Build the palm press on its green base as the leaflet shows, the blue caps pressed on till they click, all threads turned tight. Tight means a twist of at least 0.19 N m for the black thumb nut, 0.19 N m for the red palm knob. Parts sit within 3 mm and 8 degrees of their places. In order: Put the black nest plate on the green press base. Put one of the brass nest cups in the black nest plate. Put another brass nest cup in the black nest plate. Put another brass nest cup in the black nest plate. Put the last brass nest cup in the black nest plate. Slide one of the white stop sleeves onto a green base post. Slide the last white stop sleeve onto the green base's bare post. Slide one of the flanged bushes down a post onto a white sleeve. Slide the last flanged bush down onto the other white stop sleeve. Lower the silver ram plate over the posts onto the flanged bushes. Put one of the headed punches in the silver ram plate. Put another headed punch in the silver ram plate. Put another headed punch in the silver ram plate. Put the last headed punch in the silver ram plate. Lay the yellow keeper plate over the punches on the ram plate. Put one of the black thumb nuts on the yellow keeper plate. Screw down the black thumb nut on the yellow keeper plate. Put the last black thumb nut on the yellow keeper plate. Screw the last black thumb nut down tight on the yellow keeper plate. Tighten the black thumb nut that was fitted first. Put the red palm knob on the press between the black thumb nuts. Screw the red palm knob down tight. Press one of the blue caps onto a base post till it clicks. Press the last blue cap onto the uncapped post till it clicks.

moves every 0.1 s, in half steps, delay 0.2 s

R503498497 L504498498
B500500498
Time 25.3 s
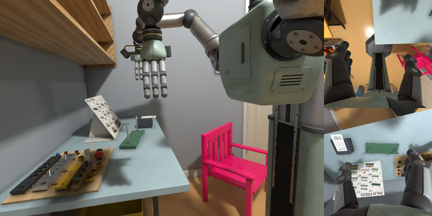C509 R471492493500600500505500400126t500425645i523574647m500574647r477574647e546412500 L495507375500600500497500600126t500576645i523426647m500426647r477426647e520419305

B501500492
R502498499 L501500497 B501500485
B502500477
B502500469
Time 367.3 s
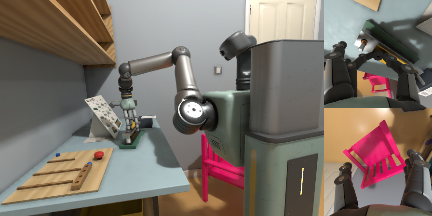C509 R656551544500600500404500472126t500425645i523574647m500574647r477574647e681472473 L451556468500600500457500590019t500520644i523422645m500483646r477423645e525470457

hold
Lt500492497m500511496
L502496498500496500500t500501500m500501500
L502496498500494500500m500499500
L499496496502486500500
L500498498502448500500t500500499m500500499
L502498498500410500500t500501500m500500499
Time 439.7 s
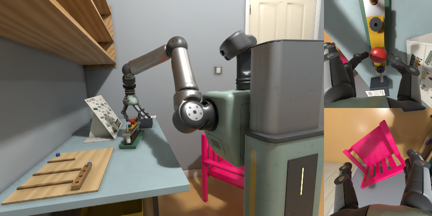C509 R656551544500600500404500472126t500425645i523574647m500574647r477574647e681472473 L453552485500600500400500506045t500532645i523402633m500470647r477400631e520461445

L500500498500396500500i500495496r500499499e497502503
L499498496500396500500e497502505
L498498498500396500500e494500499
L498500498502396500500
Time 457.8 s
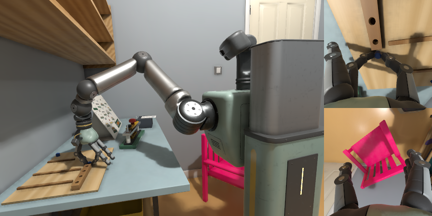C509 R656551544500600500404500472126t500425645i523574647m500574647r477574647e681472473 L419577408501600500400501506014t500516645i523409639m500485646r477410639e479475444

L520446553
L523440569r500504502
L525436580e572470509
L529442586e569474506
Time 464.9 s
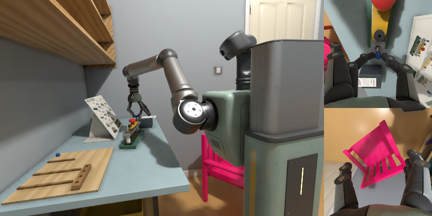C509 R656552544500600500404500472126t500425645i523574647m500574647r477574647e681472473 L454551512500600499400500506013t500516645i523410639m500486646r477412640e509472457

L500502498i500501500m500524488r500503502
L500504498r500505502
L499504496
L499506496i500498499r500503501
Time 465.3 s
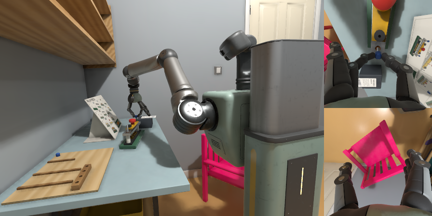C509 R656551544500600500404500472126t500425645i523574647m500574647r477574647e681472473 L454552512500600499400500506012t500516645i523413641m500487646r477417643e509472457

L500510498r500502501
hold
L499510496
hold
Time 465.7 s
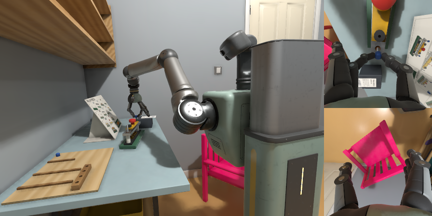C509 R656551544500600500404500472126t500425645i523574647m500574647r477574647e681472473 L454552512500600499400500506012t500516645i523412641m500487646r477421645e509472458

hold
L501502496
L501498496
L499496496
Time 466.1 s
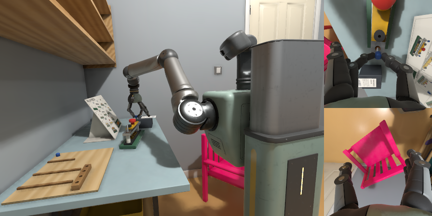C509 R656552544500600500404500472126t500425645i523574647m500574647r477574647e681472473 L454552513500600499400500506012t500516645i523411640m500487646r477422645e509472458

L499492496
hold
hold
Lt500486494m500519491
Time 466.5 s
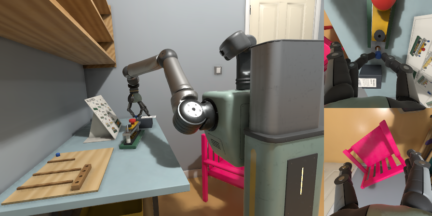C509 R656551544500600500404500472126t500425645i523574647m500574647r477574647e681472473 L454552513501600499400501507012t500516645i523411640m500487646r477422645e509472457

L501492496t500495498m500508497
Lt500501500m500499500
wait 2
Lt500501500m500500499
Lt500502500m500498500
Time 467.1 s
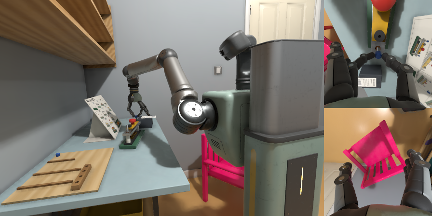C509 R656551544500600500404500472126t500425645i523574647m500574647r477574647e681472473 L454551512500600499400500506016t500518645i523411640m500485646r477422645e509471457

Lt500504500m500496500
Lm500497500
L500500498i500495497m500497500r500492496
L497492495i500494496m500497501r500485491
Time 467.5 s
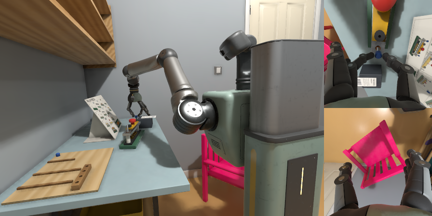C509 R656552544500600500404500472126t500425645i523574647m500574647r477574647e681472473 L454551512500600499400500506021t500521645i523411640m500482646r477422645e509472457

L491478488500498500500i500489491r500481488
L481472469500492500500i500491493r500485490
L468478447500486500500i500492493m500499500r500489492
L454488430500482500500i500495495r500494495
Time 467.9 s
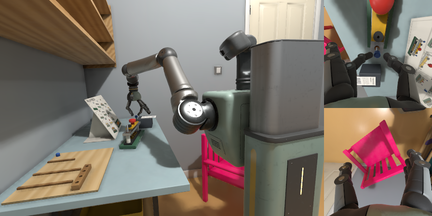C509 R656552544500600500404500472126t500425645i523574647m500574647r477574647e681472473 L452547509500600499400500504025t500522645i523403634m500480647r477405635e508470455

L445494416500478500500r500496497
L440500411500476500500i500496496r500497498
L437504405500476500500i500496496
L435508407500476500500i500496496
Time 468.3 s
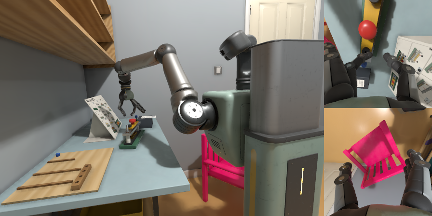C509 R656552544500600500404500472126t500425645i523574647m500574647r477574647e681472473 L441546493501600499401500488025t500522645i523402633m500479647r477398629e506467450

L432510412500476500500
L426512413500474500500
L426514420500476502500
L423516425498476502500i500496496
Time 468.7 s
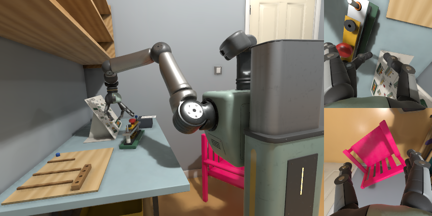C509 R656551544500600500404500472126t500425645i523574647m500574647r477574647e681472473 L426548473501600500405501470025t500522645i523402633m500479647r477398629e498466446

L417520430498476500500
L414522432500476500500
L413524437500476502500
L410526442500476502500i500496496
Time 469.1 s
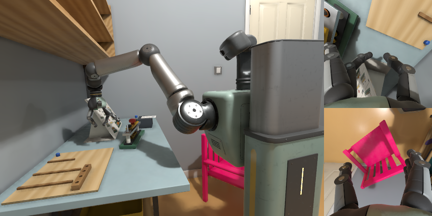C509 R656551544500600500404500472126t500425645i523574647m500574647r477574647e681472473 L408552458501600500412501453025t500522645i523402633m500479647r477398630e483470440

L409528448500476502500
L410530450500476502500
L410534454498478502500
L420536460498480502500
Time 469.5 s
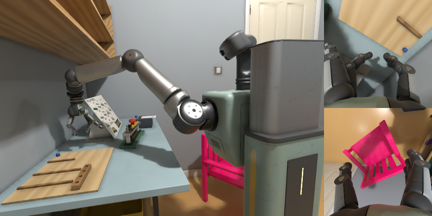C509 R656551544500600500404500472126t500425645i523574647m500574647r477574647e681472473 L387559447501600500422501437025t500522645i523403634m500479647r477398630e465478429

L431538466500482502500i500496496
L443536471500486502500
L457532479500490502500
L472526485500492502500
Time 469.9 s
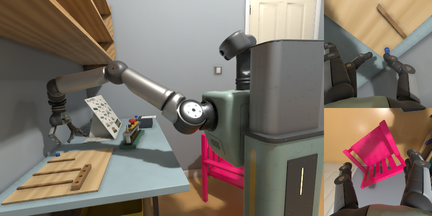C509 R656551544500600500404500472126t500425645i523574647m500574647r477574647e681472473 L371567439501600500431500428025t500522645i523403634m500479647r477398630e452491419

L484518491i500496497
L493510495500498502500
L497504497
Li500496496
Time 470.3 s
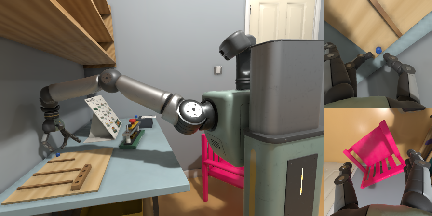C509 R656551544500600500404500472126t500425645i523574647m500574647r477574647e681472473 L366572437500600500434500425025t500522645i523402633m500479647r477398630e448496417

Li500496497
hold
hold
L504496499
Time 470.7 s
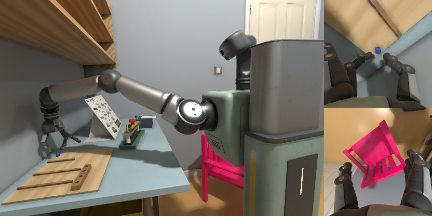C509 R656551544500600500404500472126t500425645i523574647m500574647r477574647e681472473 L366572437500600500434500425025t500522645i523399631m500479647r477398630e448497417

L504494501
L504494501
L504496501
hold
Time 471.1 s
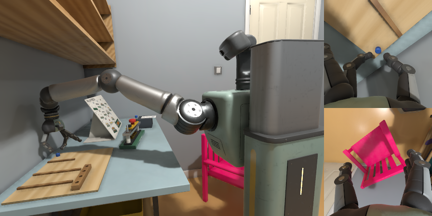C509 R656551544500600500404500472126t500425645i523574647m500574647r477574647e681472473 L366572437500600500434500425025t500522645i523397629m500479647r477398630e448496417

hold
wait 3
L502506498
L502516498
L502522498
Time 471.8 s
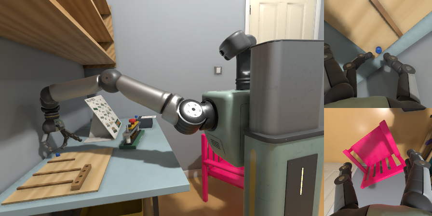C509 R656551544500600500404500472126t500425645i523574647m500574647r477574647e681472473 L366573437500600500434500425025t500522645i523397629m500479647r477398630e448496417

L502522498
L502516500
L504510499
hold
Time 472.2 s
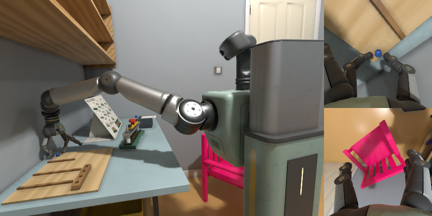C509 R656551544500600500404500472126t500425645i523574647m500574647r477574647e681472473 L366578437500600500434500425025t500522645i523397629m500479647r477398630e448498418

hold
Lt500498500m500502500
Lt500495500m500505500
hold
Lt500495500m500505500
Lt500494500m500505500
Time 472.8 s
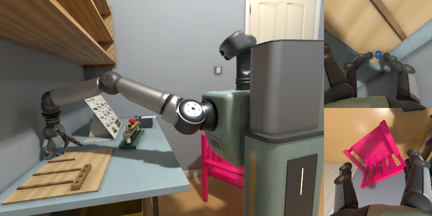C509 R656551544500600500404500472126t500425645i523574647m500574647r477574647e681472473 L366578437500600500434500425021t500520645i523397629m500482647r477398630e448498419

Lt500497499i500501501m500505499
Lt500496498i500506505m500507497r500503503
Lr500505505
Lt500494498i500506505m500508497r500506505
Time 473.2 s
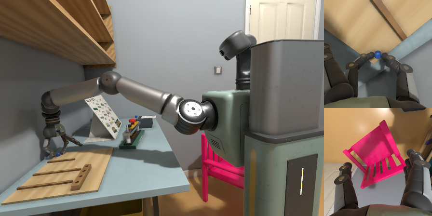C509 R656551544500600500404500472126t500425645i523574647m500574647r477574647e681472473 L366578437500600500434500425015t500517645i523398629m500485647r477398630e448498419

Li500506505m500507498r500506504
Li500506505
L502496500
L508486500500502500500t500495499i500502501r500498499
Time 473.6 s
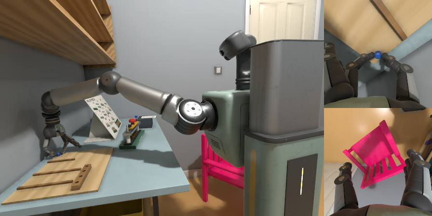C509 R656551544500600500404500472126t500425645i523574647m500574647r477574647e681472473 L366578437500600500434500425014t500516645i523405635m500485647r477407637e448498419

L517472503500504500500
L534462507500510500500
L554460513500516500500
L571456518500520500500
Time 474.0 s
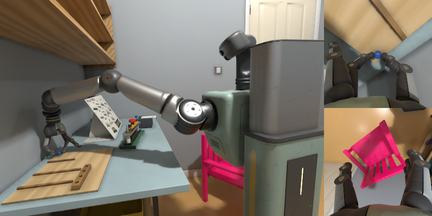C509 R656551544500600500404500472126t500425645i523574647m500574647r477574647e681472473 L369575438500600500432500426014t500516645i523411640m500485647r477407637e451493421

L585452523500526500500
L591454524500528498500e572450560
L595456525500528498500e576456559
L598458526500530498500
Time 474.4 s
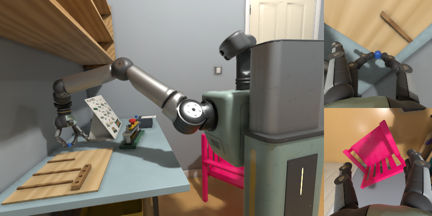C509 R656551544500600500404500472126t500425645i523574647m500574647r477574647e681472473 L385566442499600500421500439014t500516645i523412641m500485647r477406637e466480432

L598460526500530498500
L598462526500532498500
L598464526500530498500
L598464526500530498500
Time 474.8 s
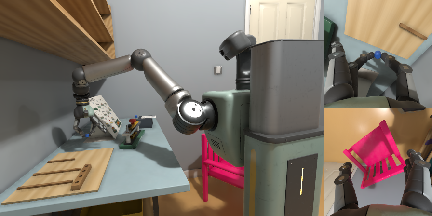C509 R656551544500600500404500472126t500425645i523574647m500574647r477574647e681472473 L406557448500600500409500459014t500516645i523412641m500485647r477406637e485471444

L600466528500532500500
L595470525500530500500
L593472525500530498500
L582478521500526498500e574488501
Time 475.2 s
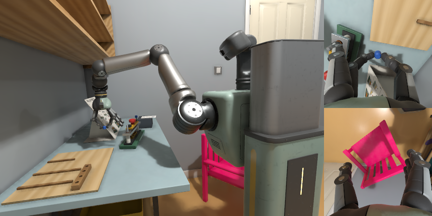C509 R656551544500600500404500472126t500425645i523574647m500574647r477574647e681472473 L427550454499600500402499481014t500516645i523412641m500485647r477406637e507467451

L571484518500522498500e566482486
L556492515500518498500e550486487
L545496511500514498500
L532500507500510498500
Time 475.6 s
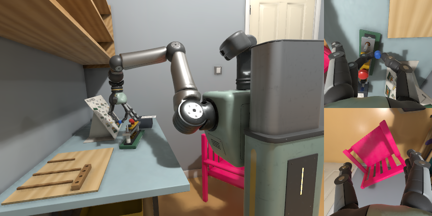C509 R656552544500600500404500472126t500425645i523574647m500574647r477574647e681472473 L445546459499600500400499499014t500516645i523412641m500485647r477406637e522464450

L521502504500508498500
L510502500
hold
hold
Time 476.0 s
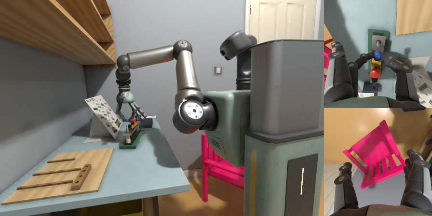C509 R656552544500600500404500472126t500425645i523574647m500574647r477574647e681472473 L451546460500600500400500507014t500516645i523412641m500485647r477406637e527465451

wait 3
L497502497
L495502497
L498500498
hold
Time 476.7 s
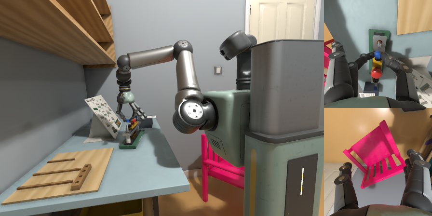C509 R656552544500600500404500472126t500425645i523574647m500574647r477574647e681472473 L451546460500600500400500507014t500516645i523412641m500485647r477406637e526465451

hold
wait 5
L499500496
L498504492
L497506488
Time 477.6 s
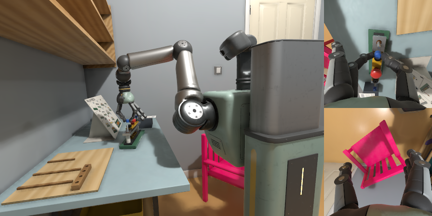C509 R656552544500600500404500472126t500425645i523574647m500574647r477574647e681472473 L451546460500600500400500507014t500516645i523412641m500485647r477406637e526465451

L497506488
L497504488500500498500
L498504490
L496506493
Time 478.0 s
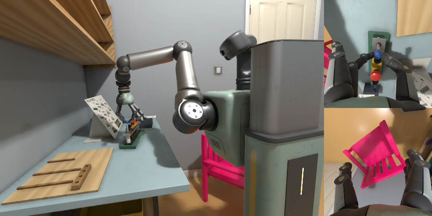C509 R656552544500600500404500472126t500425645i523574647m500574647r477574647e681472473 L450548458501600499400501507014t500516645i523412641m500485647r477406637e525465451

L497506497
L500504498
L500504498
L500506498
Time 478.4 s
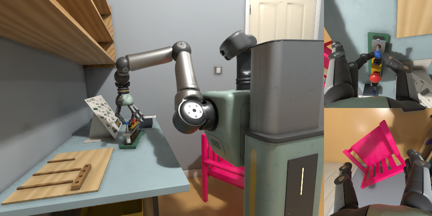C509 R656552544500600500404500472126t500425645i523574647m500574647r477574647e681472473 L450549458501600499400501507014t500516645i523412641m500485647r477406637e525465452

L499506496
L500506498
L500504498
L500504498
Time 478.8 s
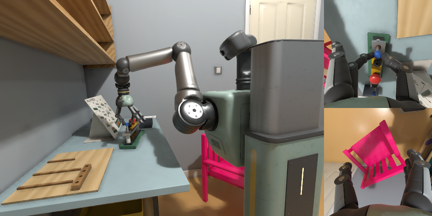C509 R656552544500600500404500472126t500425645i523574647m500574647r477574647e681472473 L450550458501600499400501507014t500516645i523412641m500485647r477406637e525466453

L500504498
L500504498
hold
L500502498
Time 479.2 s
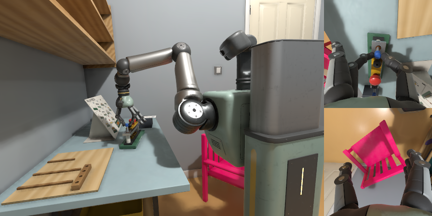C509 R656552544500600500404500472126t500425645i523574647m500574647r477574647e681472473 L450552458501600499400501507014t500516645i523412641m500485647r477406637e525466453

hold
hold
L500500498
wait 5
Lt500492497i500494496m500514495
Lt500487494m500522490r500501501
Lt500483493i500497498m500527487r500503502
hold
L500502498t500484493i500502502r500504502
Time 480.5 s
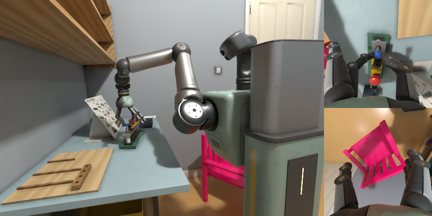C509 R656552544500600500404500472126t500425645i523574647m500574647r477574647e681472473 L450552458501600499400501507012t500515645i523408638m500486646r477407637e525467453

L499504496
L499506496i500502501r500499499
L500508498
L500510498
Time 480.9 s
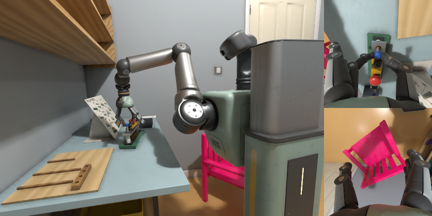C509 R656552544500600500404500472126t500425645i523574647m500574647r477574647e681472473 L450552458501600499400501507012t500515645i523411640m500486646r477415642e525467453

hold
L500510498
L499510496
L499506496
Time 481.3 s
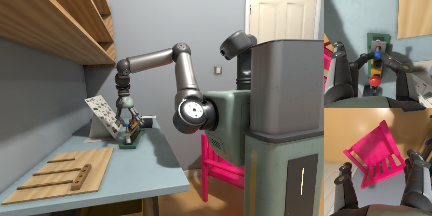C509 R656552544500600500404500472126t500425645i523574647m500574647r477574647e681472473 L450552458501600499400501507011t500515644i523415643m500486646r477415643e525467454

L499502496
L499498496
L499494496
L499494496
L500494498
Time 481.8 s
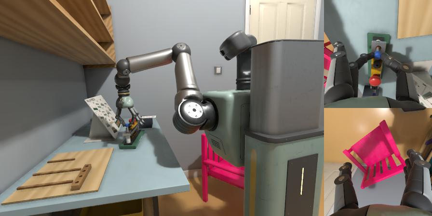C509 R656552544500600500404500472126t500425645i523574647m500574647r477574647e681472473 L450552458501600499400501507012t500515645i523415643m500486647r477415643e525467453

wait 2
L499494496t500491497i500498499m500515494r500498499
Lt500499500i500499500m500502500r500499500
Lt500501500m500499500
L500494498
Lt500501499i500501500m500500499r500501500
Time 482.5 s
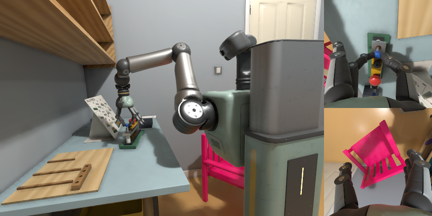C509 R656551544500600500404500472126t500425645i523574647m500574647r477574647e681472473 L450551458501600499400501507014t500516645i523415643m500484647r477415643e525466453

Li500501501m500500499r500501501
Lt500505499i500498499m500496499r500498499
Lt500505500i500489493m500495499r500489493
Li500487491m500496500r500487491
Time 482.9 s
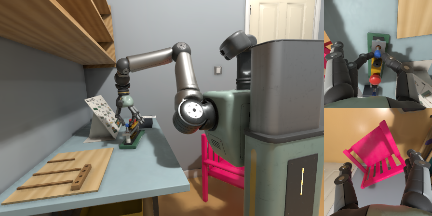C509 R656552544500600500404500472126t500425645i523574647m500574647r477574647e681472473 L450551458501600499400501507018t500518644i523415642m500483647r477415642e525466453

L500498498i500491493m500499500r500491493
L500484498t500505500i500495496m500497500r500495496
L500466502t500508500i500496497m500494500r500496497
L502454518t500511500i500494495m500490500r500494495
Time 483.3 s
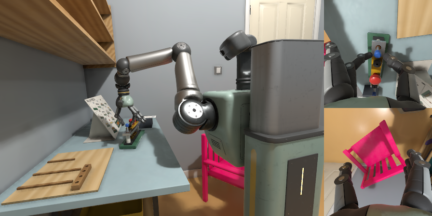C509 R656552544500600500404500472126t500425645i523574647m500574647r477574647e681472473 L450549458501600499400501507026t500522645i523406636m500479646r477406636e525466452

L504446536t500512500i500495496m500488500r500495496
L501448545500500502500t500512500i500496497m500488500r500496497e495472458
L501452543502500502500t500513500i500496496m500488500r500496496e492470455
L503458534t500511500i500496496m500490500r500496496e487480468
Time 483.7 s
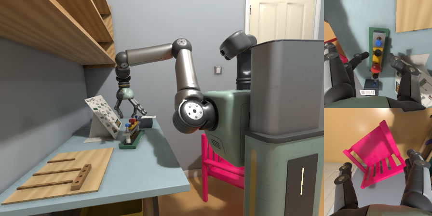C509 R656552544500600500404500472126t500425645i523574647m500574647r477574647e681472473 L451539465500600499400500507049t500534645i523402633m500467646r477402633e525461446

L502468528
L500480520i500498498r500498498
L501486512
hold
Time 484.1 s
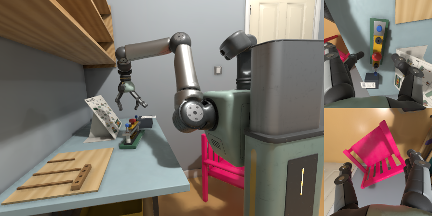C509 R656552544500600500404500472126t500425645i523574647m500574647r477574647e681472473 L451532472500600500400500507068t500544645i523402633m500458647r477402633e522458440

Li500495495r500494495
Li500494495
hold
hold
